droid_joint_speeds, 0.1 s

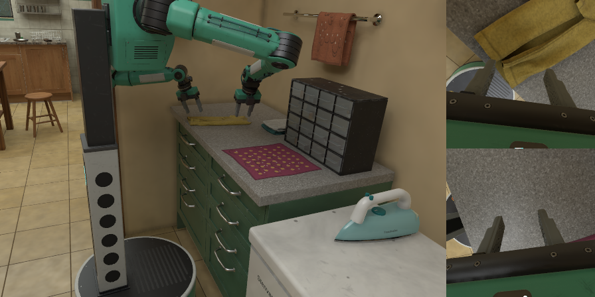R joints 76 28 -107 100 -103 50 -6, 518 -15 1038, 1 34 -94, 99 -13 -4, 51. L joints -18 33 -14 128 18 -79 70, 387 279 984, 36 -5 -93, 59 -76 27, 72. Torso joints 904. Base. Camera -233 -1357 1485, 41 83 -38, 91 -42 5

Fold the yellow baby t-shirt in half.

[0.00, 0.00, 0.00, 0.00, 0.00, 0.00, 0.00, 0.54, -0.37, -0.22, 0.27, 0.02, -0.15, 0.50, 0.33, 0.32, 0.000, 0.000, 0.000, 0.00]
